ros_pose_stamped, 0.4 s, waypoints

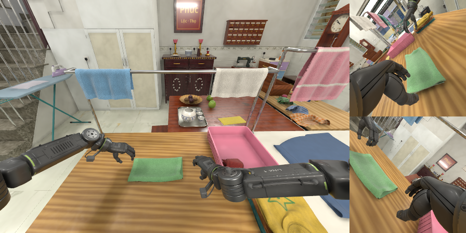R 488 -102 891, 31 11 -94, 89 32 33, 45, tips 12 11 105, 18 68 106, 4 68 105, -11 68 102, -23 69 92. L 570 243 860, 4 -17 -98, -22 96 -18, 44, tips 13 -11 104, 18 -67 105, 3 -68 105, -11 -68 102, -23 -70 92. Base. Head 0 32. Camera 144 0 1384, 85 0 -53, 0 -100 0
right_pose: {position: {x: 0.4881, y: -0.1019, z: 0.8910}, orientation: {x: 0.566, y: 0.807, z: 0.138, w: 0.096}}
right_gripper: {position: 0.0448}
right_thumb: {thumb_x: 0.0124, thumb_y: 0.0105, thumb_z: 0.1049}
right_index: {index_x: 0.0178, index_y: 0.0679, index_z: 0.1058}
right_middle: {middle_x: 0.0038, middle_y: 0.0680, middle_z: 0.1050}
right_ring: {ring_x: -0.0106, ring_y: 0.0677, ring_z: 0.1023}
right_little: {little_x: -0.0233, little_y: 0.0690, little_z: 0.0920}
left_pose: {position: {x: 0.5699, y: 0.2427, z: 0.8598}, orientation: {x: -0.111, y: 0.990, z: -0.088, w: 0.009}}
left_gripper: {position: 0.0442}
left_thumb: {thumb_x: 0.0129, thumb_y: -0.0107, thumb_z: 0.1041}
left_index: {index_x: 0.0177, index_y: -0.0673, index_z: 0.1052}
left_middle: {middle_x: 0.0032, middle_y: -0.0677, middle_z: 0.1050}
left_ring: {ring_x: -0.0107, ring_y: -0.0681, ring_z: 0.1021}
left_little: {little_x: -0.0228, little_y: -0.0696, little_z: 0.0918}
base: {forward: 0.0000, left: 0.0000, turn_left: 0.000}
head: {pan: 0.001, tilt: 0.557}

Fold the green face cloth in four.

right_pose: {position: {x: 0.4847, y: -0.1053, z: 0.8922}, orientation: {x: 0.562, y: 0.809, z: 0.141, w: 0.098}}
right_gripper: {position: 0.0449}
right_thumb: {thumb_x: 0.0128, thumb_y: 0.0101, thumb_z: 0.1050}
right_index: {index_x: 0.0178, index_y: 0.0678, index_z: 0.1058}
right_middle: {middle_x: 0.0038, middle_y: 0.0680, middle_z: 0.1049}
right_ring: {ring_x: -0.0104, ring_y: 0.0685, ring_z: 0.1024}
right_little: {little_x: -0.0233, little_y: 0.0692, little_z: 0.0920}
left_pose: {position: {x: 0.5706, y: 0.2392, z: 0.8583}, orientation: {x: -0.090, y: 0.992, z: -0.086, w: 0.009}}
left_gripper: {position: 0.0447}
left_thumb: {thumb_x: 0.0129, thumb_y: -0.0122, thumb_z: 0.1041}
left_index: {index_x: 0.0178, index_y: -0.0657, index_z: 0.1051}
left_middle: {middle_x: 0.0032, middle_y: -0.0662, middle_z: 0.1050}
left_ring: {ring_x: -0.0108, ring_y: -0.0667, ring_z: 0.1021}
left_little: {little_x: -0.0228, little_y: -0.0687, little_z: 0.0918}
base: {forward: 0.0001, left: -0.0002, turn_left: 0.000}
head: {pan: 0.001, tilt: 0.559}
